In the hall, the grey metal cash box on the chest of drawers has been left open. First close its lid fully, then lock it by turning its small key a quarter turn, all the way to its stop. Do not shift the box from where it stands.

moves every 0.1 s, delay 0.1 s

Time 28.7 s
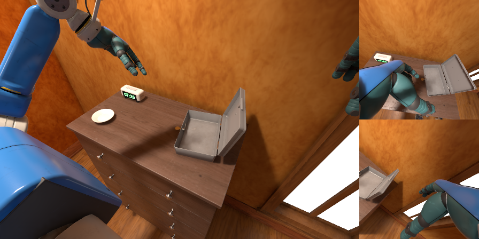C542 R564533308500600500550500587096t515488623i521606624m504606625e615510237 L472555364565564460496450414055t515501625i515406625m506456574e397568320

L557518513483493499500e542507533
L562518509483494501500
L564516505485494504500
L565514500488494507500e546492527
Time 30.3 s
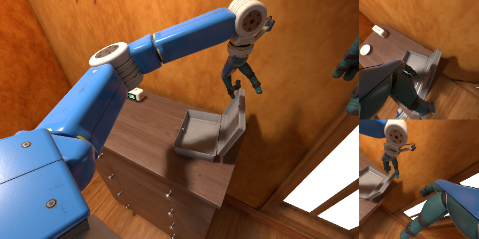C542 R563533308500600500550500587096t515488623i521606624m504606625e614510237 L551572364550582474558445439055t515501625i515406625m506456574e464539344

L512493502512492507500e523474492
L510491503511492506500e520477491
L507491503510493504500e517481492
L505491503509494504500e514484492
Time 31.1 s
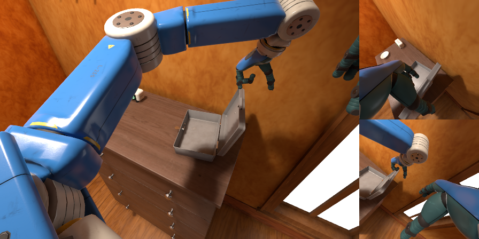C542 R563533308500600500550500587096t515488623i521606624m504606625e614510237 L557567368540591504574469440055t515501625i515406625m506456574e475525339

hold
L499499499
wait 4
L498499500
L497499501
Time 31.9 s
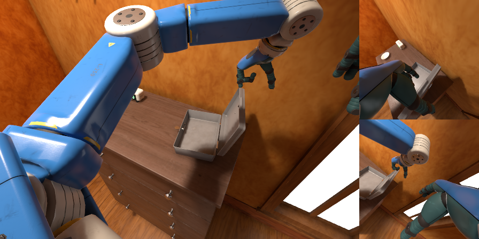C542 R563533308500600500550500587096t515488623i521606624m504606625e614510237 L557567368540591504575470441055t515501625i515406625m506456574e475525339

hold
hold
hold
L499505498
L498513499
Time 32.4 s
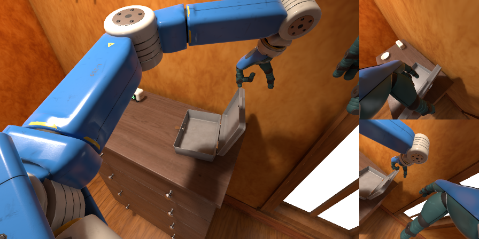C542 R563533308500600500550500587096t515488623i521606624m504606625e614510237 L557567368540591504575470441055t515501625i515406625m506456574e475525339

L494526500
L491534502i500501500
L489539502t500499500
L487539503t500496500i500503500
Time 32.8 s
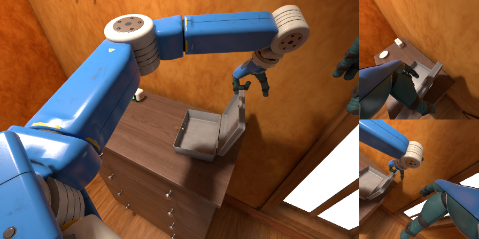C542 R563533308500600500550500587096t515488623i521606624m504606625e614510237 L555576369540592504575470441054t515501625i515406625m506456574e472530341

L482536504500501501500t500492501i501508501m500500499e486515506
L476530505499501503500t499496500i500505500m500501500e483510505
L470510508497502506500t500499500i500501500m500501500
L466492510495502508500t500494500i500507500m500500499
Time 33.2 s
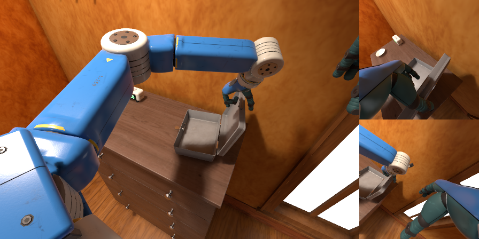C542 R563533308500600500550500587096t515488623i521606624m504606625e614510237 L547592371538592503575471440047t516497625i515413626m506457574e465536343

L464484511494503510500t500481499i501517499m500500497
L466487511492503510500t500478499i501520499m500500497
L467492511490504508500t501475497i502521497m500500497
L468498511489503505500t499503500i499493500m500500503
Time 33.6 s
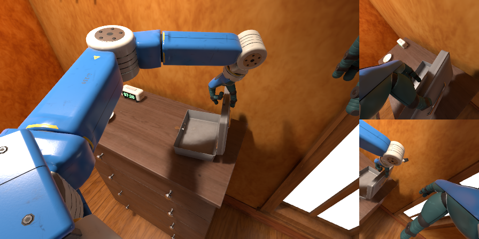C542 R563533308500600500550500587096t515488623i521606624m504606625e614510237 L534588375526596493576475440022t516480624i516430625m506457571e458534344

L467505511487503499500m500500502
L467510512486503494500m500500502
L467515512485504490500t500504500i499496500m500500501e467511500
L469519511485504489500t500499500i500502500
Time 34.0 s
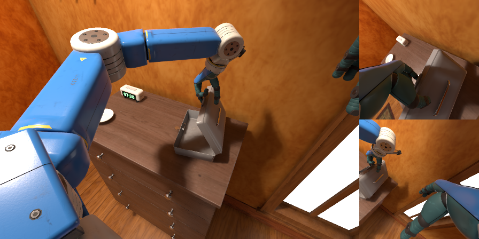C542 R563533308500600500550500587096t515488623i521606624m504606625e614510237 L521591379528593474572462442032t515485624i515420625m506457573e446537344

L472522510484504487500
L475524509484504487500t500497500i500501500
L477527509485504487500t501493500i501505500m500500499
L480529508485504487500t501489498i501510499m500500497
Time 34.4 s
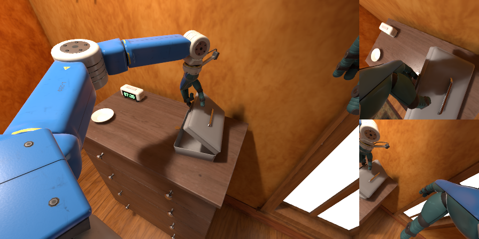C542 R563533308500600500550500587096t515488623i521606624m504606625e615510237 L511599382540579454560439449030t515483624i515420625m506457574e437544343

L482531507485504488500t501486497i502514498
L487530506487505490500t499505500i500500501m500500501
L491525504490504492500
L495515501494503495500t499511502i499494501
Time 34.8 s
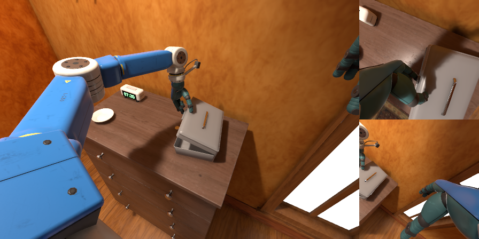C542 R563533308500600500550500587096t515488623i521606624m504606625e615509237 L505612385548561437547421459020t515476623i515426625m506457572e436553343

L498506499497501498500t500504501i500498500
hold
Li500502499
L500497498501500500500
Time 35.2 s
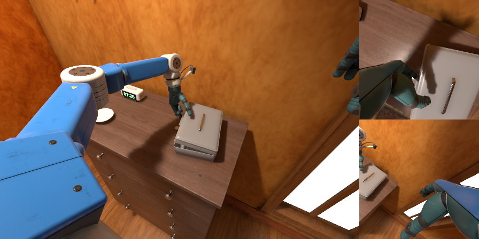C542 R563533308500600500550500587096t515488623i521606624m504606625e615509237 L504615385549556434543418462030t515483625i515419626m506457574e437555343

Li500505499
L500498499
L498499500500501500500i501505500
L493500500500502499500
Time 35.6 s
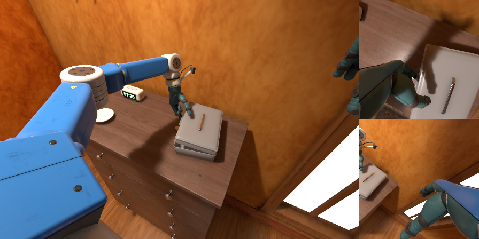C542 R563533308500600500550500587096t515488623i521606624m504606625e614509237 L503615386549557434543418462029t515483625i515421625m506457574e437555343

L491503501500503498500i501504500
L492506500501504498500i500504500
L496508499501504498500
L499506498
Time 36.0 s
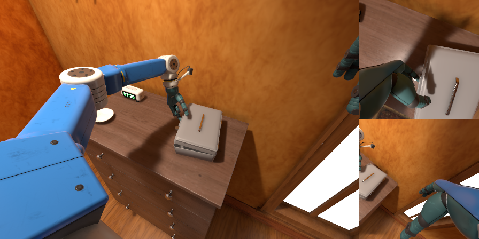C542 R563533308500600500550500587096t515488623i521606624m504606625e614509237 L501617386548556432539417460028t515483625i515423625m506457574e435557343

L500503498
L500501498500501500500
L500501498
L500501498
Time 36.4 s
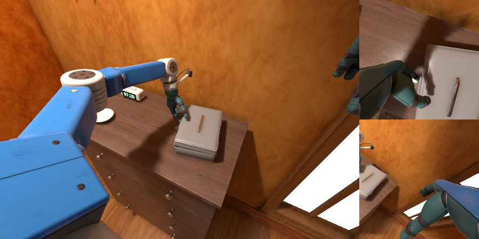C542 R563533308500600500550500587096t515488623i521606624m504606625e614509237 L500619386547555431538417459028t515483625i515424626m506457574e436558343

L500501498
L500501498501501499500
L500501498i500502500
L500501498
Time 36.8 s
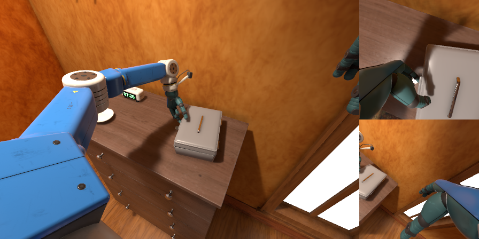C542 R563533308500600500550500587096t515488623i521606624m504606625e614509237 L500621386547555431537417459028t515483625i515424626m506457574e436559342

L498501499500502499500i500502499
L493501501500504498500
L487501503501508495500t500497499i500504499
L482503505502512493500t501490498i501508499m500500499e499502500
